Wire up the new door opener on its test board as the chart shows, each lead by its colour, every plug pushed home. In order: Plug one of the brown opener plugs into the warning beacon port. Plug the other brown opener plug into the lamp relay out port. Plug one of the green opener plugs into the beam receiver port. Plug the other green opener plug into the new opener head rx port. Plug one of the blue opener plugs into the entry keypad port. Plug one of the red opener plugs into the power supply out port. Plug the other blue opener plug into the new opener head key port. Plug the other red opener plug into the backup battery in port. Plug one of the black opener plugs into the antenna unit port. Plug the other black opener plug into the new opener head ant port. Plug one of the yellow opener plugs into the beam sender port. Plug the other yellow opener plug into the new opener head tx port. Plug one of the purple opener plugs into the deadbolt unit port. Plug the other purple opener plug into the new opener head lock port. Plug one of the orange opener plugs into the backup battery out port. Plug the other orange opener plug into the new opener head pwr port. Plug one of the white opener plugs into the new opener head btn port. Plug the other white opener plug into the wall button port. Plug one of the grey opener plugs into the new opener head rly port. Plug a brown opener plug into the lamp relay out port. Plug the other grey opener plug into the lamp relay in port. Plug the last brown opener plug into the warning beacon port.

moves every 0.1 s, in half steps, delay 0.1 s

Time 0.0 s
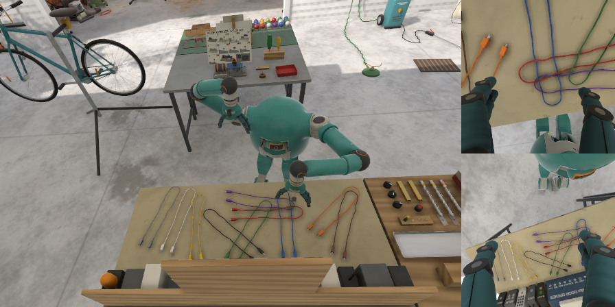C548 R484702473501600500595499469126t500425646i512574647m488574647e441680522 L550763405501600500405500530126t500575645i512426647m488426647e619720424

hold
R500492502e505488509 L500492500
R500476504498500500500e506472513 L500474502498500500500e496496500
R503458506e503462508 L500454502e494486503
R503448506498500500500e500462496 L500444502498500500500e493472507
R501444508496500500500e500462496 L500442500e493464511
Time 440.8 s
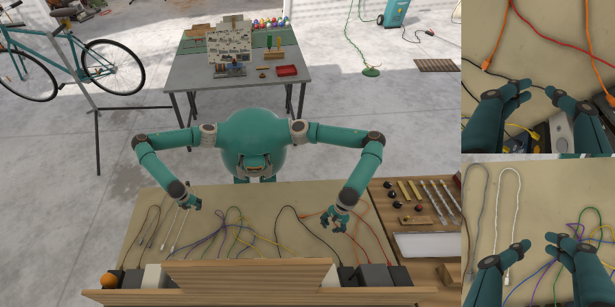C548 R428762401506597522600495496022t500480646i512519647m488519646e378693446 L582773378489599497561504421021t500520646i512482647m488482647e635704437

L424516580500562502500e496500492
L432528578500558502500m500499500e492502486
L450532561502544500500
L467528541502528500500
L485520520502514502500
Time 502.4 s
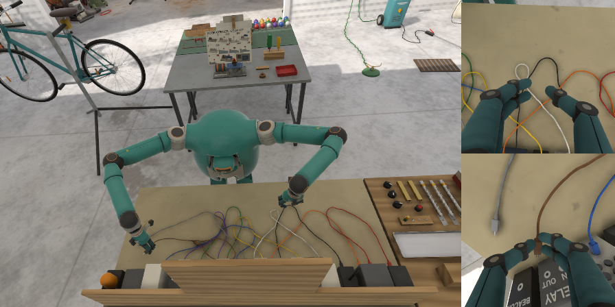C548 R373779359501599489592495462005t500488645i512509646m488511647e343706433 L544762399495597522600505499022t500520646i512482647m488481646e595699442

R472506480500440500500
R476512468500450500500
R483520460500468502500
R493522462500486502500
R498514478
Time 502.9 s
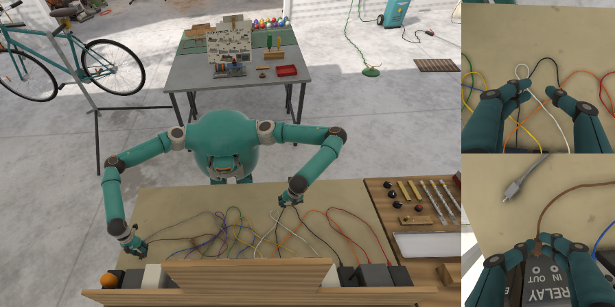C548 R367782351506599491600494505005t500488645i512509646m488511647e346711427 L544762399496597522600505499022t500520646i512482647m488481646e595699442

R500504492498500500500
hold
hold
hold
R498498490500498500500
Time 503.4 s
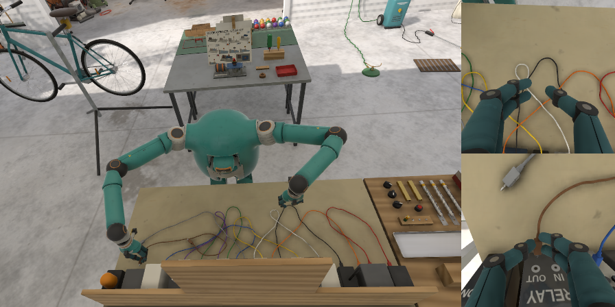C548 R367783349506599491600494506005t500488645i512509646m488511647e347711427 L544762399496597522600505499022t500520646i512482647m488481646e595699442

R496498480
R498498478500496500500
R498498478
R498498480
R500500484
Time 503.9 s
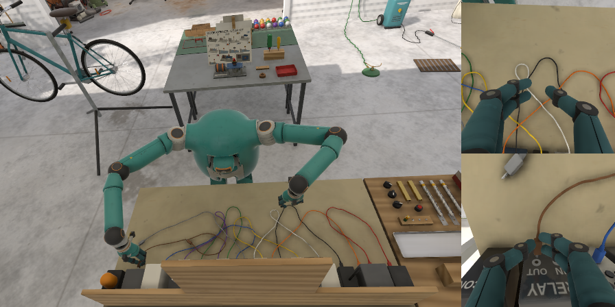C548 R366782344506599491600494508005t500488645i512509646m488511647e351713422 L544762399496597522600505499022t500520646i512482647m488481646e595699442

R500502488500500502500
R500502490
R500502490
R500500486
R500500480
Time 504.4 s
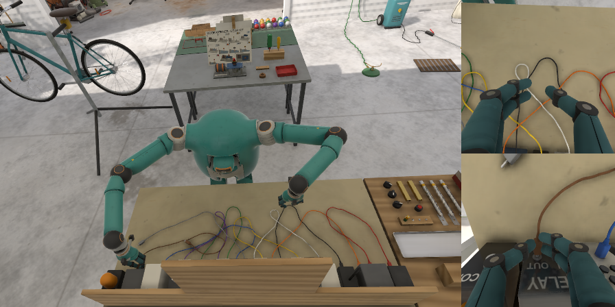C548 R366783342506599492600495508005t500488645i512509646m488511647e353714420 L544762400496597522600505499022t500520646i512482647m488481646e595699442

R500500474
R500500476
hold
hold
R500500494e498488504
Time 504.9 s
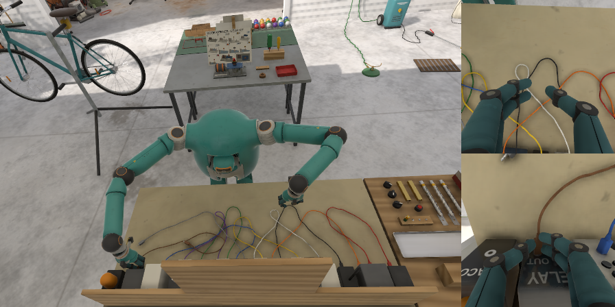C548 R366783340505600493600495508005t500488645i512509646m488511647e356715417 L544762400495597522600505499022t500520646i512482647m488481646e595699442

R498500502i500485493m500483492e490488510
R500500502t500513494i500491496m500489495
R500500502t500501498i500501499m500499498
Rt500493500i500509500m500507499
Rt500492501i500510501m500508500
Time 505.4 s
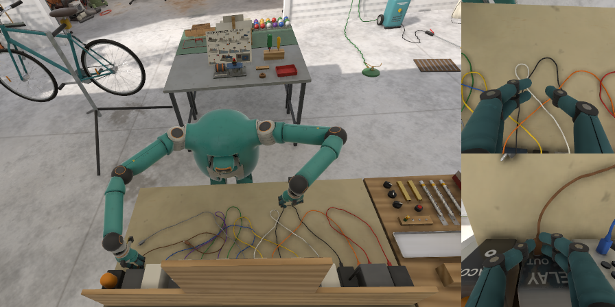C548 R366782340505599491600495508008t500487645i512510646m488513647e354713419 L544762399495597522600505499022t500520646i512482647m488481646e595699442

Rt500492501i500510501m500507500
Rt500496501i500504501m500503501
Rt500499500i500501500m500501500
Rt500501500
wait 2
R500480506
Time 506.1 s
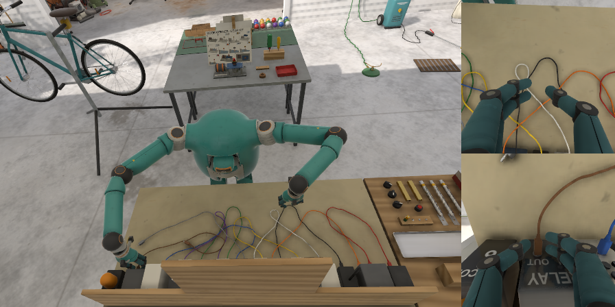C548 R366782340505599491600495508023t500480645i512519647m488519647e354713419 L544762399495597522600505499022t500520646i512482647m488481646e595699442

R500460518
R501454542500502500500
R499462566500510500500
R493474572500532498500
R491486566502552498500
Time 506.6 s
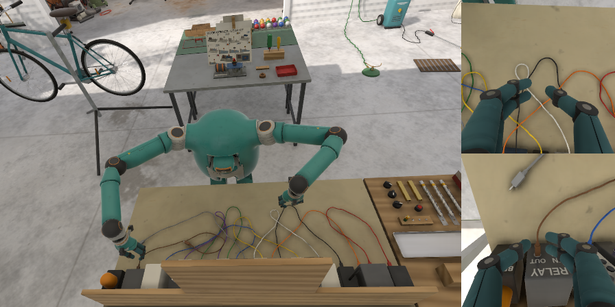C548 R365773353504599490600495496023t500480645i512519647m488519647e344706431 L544762399495597522600505499022t500520646i512482647m488481646e595699442

R489494556502562498500e473476546
R487498550502566500500
R487504554502566500500
R487508558500564498500
R489510554500556498500
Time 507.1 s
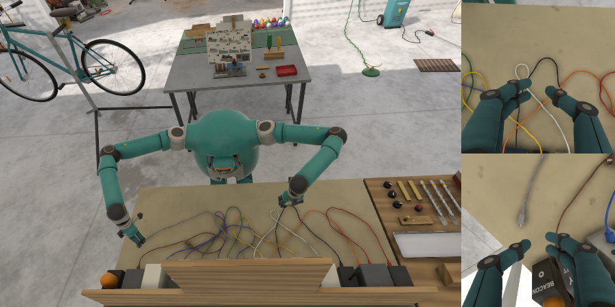C548 R362773368498599489580495440023t500480645i512519647m488519647e337702444 L544762399495597522600505499022t500520646i512482647m488481646e595699442

R493510548502544500500
R496508528502524500500
hold
hold
R500500500
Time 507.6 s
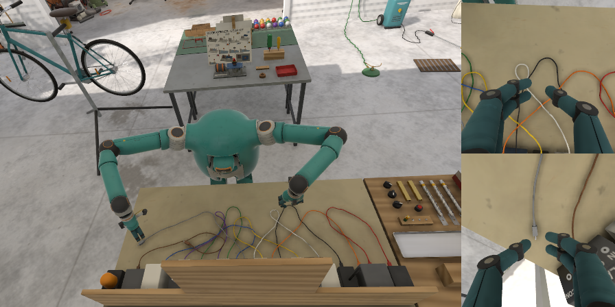C548 R361774375496599490565495425023t500480645i512519647m488519647e335701449 L544762399495597522600505499022t500520646i512482647m488481646e595699442

hold
hold
R498528500
R494556500500498500500
R494566500
R494564500498498500500
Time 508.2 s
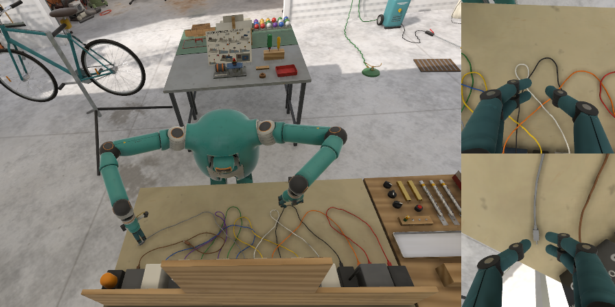C548 R360784375496599491566495425023t500480645i512519647m488519647e335704447 L544762399496597522600505499022t500520646i512482647m488481646e595699442

R496558500
R498546500e504508488
R500526500
hold
hold
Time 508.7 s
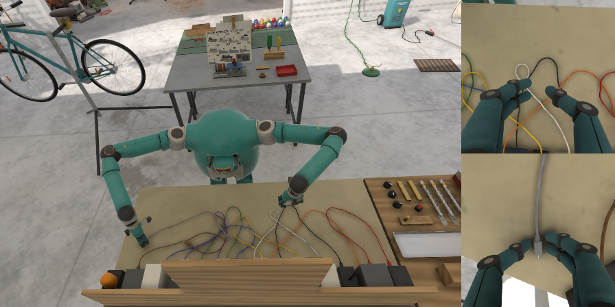C548 R359793375496599490567495426022t500480645i512519647m488519647e335706445 L544762400495597522600505499022t500520646i512482647m488481646e595699442

Rt500503500i500496500m500496500
Rt500504500i500495500m500495500
Ri500495500
Rt500504500i500495500m500495500
Rt500504500i500495500m500495500
Ri500495500m500495500
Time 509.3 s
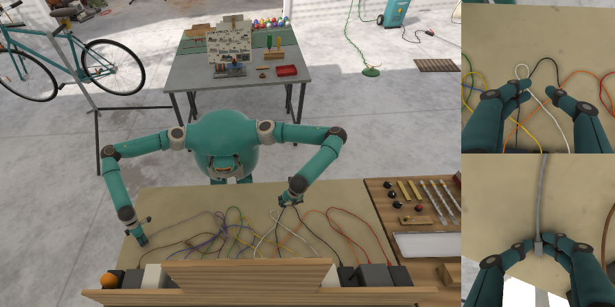C548 R359793375496599490567495426013t500484645i512513647m488514647e335706445 L544762400495597522600505499022t500520646i512482647m488481646e595699442

Rt500504501i500495500m500495500
Rt500499501i500495500m500500499
Rt500502499i500498499m500498499
Rt500507496i500495497m500494497
Rt500512495i500492496m500490496
